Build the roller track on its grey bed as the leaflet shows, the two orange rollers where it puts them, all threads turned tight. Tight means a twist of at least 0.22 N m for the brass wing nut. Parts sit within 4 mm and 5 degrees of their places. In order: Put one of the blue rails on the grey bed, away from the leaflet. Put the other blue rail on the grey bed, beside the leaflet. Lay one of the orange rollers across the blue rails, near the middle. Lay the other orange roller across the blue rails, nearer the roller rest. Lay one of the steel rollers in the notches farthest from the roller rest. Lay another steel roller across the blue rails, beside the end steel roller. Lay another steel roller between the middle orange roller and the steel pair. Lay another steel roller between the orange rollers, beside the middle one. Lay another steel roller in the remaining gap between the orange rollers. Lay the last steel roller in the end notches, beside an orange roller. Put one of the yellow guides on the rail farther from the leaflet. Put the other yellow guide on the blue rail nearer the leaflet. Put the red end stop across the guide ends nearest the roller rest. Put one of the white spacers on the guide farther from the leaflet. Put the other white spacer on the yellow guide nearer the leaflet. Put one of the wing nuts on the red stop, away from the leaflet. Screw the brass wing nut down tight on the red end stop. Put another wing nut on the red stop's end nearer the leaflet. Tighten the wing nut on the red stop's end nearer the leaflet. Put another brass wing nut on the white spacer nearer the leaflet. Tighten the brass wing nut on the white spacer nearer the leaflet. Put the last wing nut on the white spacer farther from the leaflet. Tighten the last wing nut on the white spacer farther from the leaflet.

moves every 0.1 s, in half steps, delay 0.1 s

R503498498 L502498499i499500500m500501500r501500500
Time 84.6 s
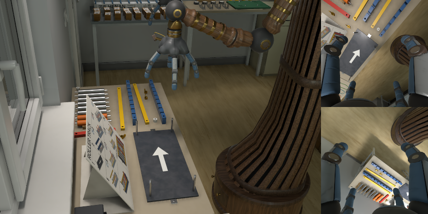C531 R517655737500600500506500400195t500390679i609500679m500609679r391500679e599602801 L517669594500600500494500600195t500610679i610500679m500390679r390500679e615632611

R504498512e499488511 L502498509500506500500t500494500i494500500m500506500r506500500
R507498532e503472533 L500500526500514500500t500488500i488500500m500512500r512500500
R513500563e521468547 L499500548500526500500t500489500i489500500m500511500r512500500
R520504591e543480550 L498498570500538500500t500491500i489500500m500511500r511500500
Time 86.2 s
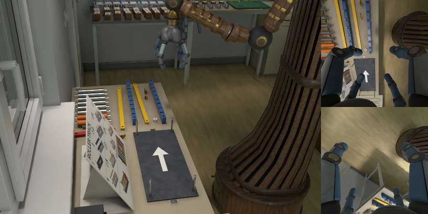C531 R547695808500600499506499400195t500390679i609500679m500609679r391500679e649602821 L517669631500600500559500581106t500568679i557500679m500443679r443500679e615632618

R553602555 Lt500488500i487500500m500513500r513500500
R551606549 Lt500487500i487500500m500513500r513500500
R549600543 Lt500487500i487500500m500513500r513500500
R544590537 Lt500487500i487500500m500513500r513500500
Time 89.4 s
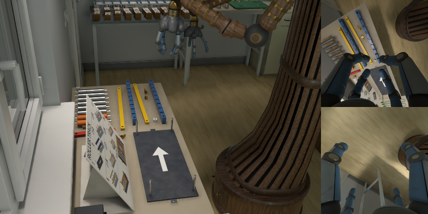C531 R563730825500600500506500400195t500390679i609500679m500609679r391500679e655610813 L515666659491600500586508550046t500533678i533500679m500467679r467500679e612631620

L518494589499540508500e488494507
L524498593499542508500e488492507
L533502596498544507500e486492505
L539504596498544507500e486494505
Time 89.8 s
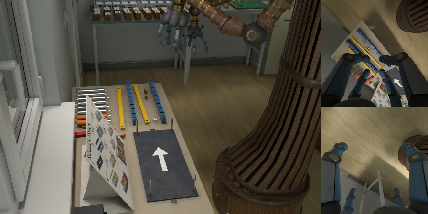C531 R563730825500600500506500400195t500390679i609500679m500609679r391500679e655610813 L518665680485599501597515522046t500533678i533500679m500467679r467500679e610630621

L546506596498546507500e486494505
L555510594498548507500e488492504
L563516588496548505500e488492504
L569518586498548504500e486492505
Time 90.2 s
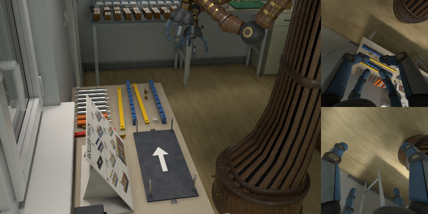C531 R563730825500600500506500400195t500390679i609500679m500609679r391500679e655610813 L529667701480598504597520486046t500533678i533500679m500467679r467500679e608628622

L575518581497546502500e484492505
L580518575497544502500e481490505
L578512566497542502500e477486503
L574504554500538503500e469482496
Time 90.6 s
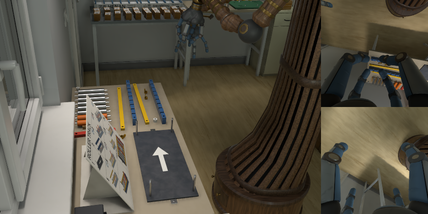C531 R563730825500600500506500400195t500390679i609500679m500609679r391500679e655610813 L545672719480598507586521454046t500533678i533500679m500467679r467500679e605627623

L562494538501530502500e460476488
L549484521503524500500e456472479
L541480504503522500500e452468471
L540484492503520498500e452468464
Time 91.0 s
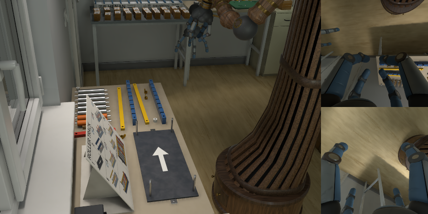C531 R563730825500600500506500400195t500390679i609500679m500609679r391500679e655610813 L557670727479597511573523436046t500533678i533500679m500467679r467500679e598623620

L541492481502518496500e454466463
L545500470498516494500e457466460
L546506462495514494500e461466462
L547510456494512492500e464466462
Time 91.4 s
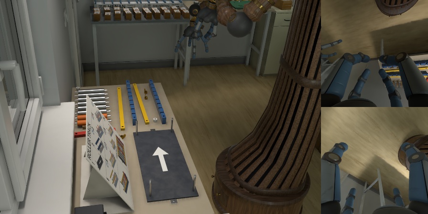C531 R563730825500600500506500400195t500390679i609500679m500609679r391500679e655610813 L567670723483598513564522426046t500533678i533500679m500467679r467500679e589616612

L546514452494512492500e469468463
L545516447493510490500e472470464
L543518444491508489500e476472465
L540516444491508489500e478472469
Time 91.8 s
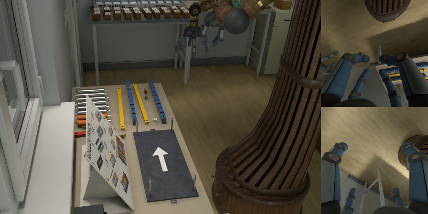C531 R563730825500600500506500400195t500390679i609500679m500609679r391500679e655610813 L578675711490599509558513420046t500533678i533500679m500467679r467500679e582608600

L537516446493506490500e482474471
L535516448491504492500e486478475
L531514451491504492500e489482479
L528510458494504492500e489484483
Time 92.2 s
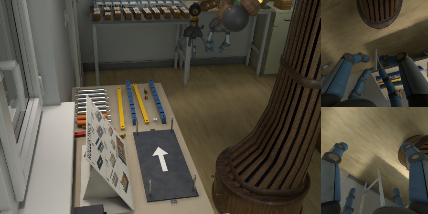C531 R563730825500600500506500400195t500390679i609500679m500609679r391500679e654610813 L585678701495600504555506417046t500533678i533500679m500467679r467500679e579605595

L523508465495502494500e491486485
L519506473495502494500e494490492
L514504479e495492496
L507500487
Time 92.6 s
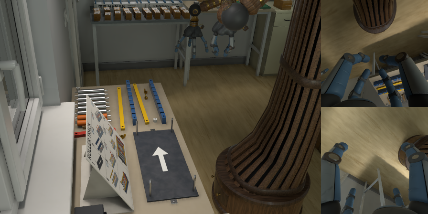C531 R563730825500600500506500400195t500390679i609500679m500609679r391500679e654610813 L590680694500600501554501416046t500533678i533500679m500467679r467500679e578601590

hold
hold
L502500499
hold
L503500498498500501500
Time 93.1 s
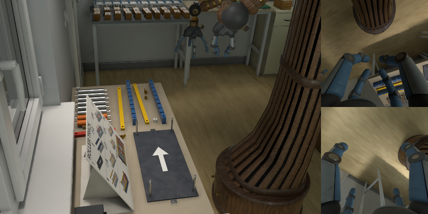C531 R563730825500600500506500400195t500390679i609500679m500609679r391500679e655610813 L590680693500600501554500416046t500533678i533500679m500467679r467500679e578601590

B504499502
B510497507
B517494512
B523491516
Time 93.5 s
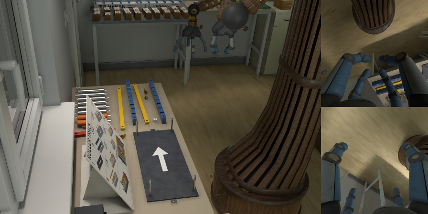C531 R559730824500600500507500400195t500390679i609500679m500609679r391500679e651610814 L588680693499600500555500416046t500533678i533500679m500467679r467500679e576601590

B530489520
B536488523
R502498499 B541487527
B545486530
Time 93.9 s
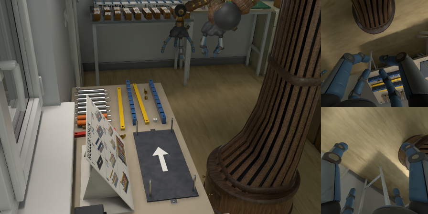C531 R531730819500600500515500401195t500390679i609500679m500609679r391500679e623610816 L569680691500600500561500421046t500533678i533500679m500467679r467500679e566601587

B548485532
B550484534
B551483535
B552483535
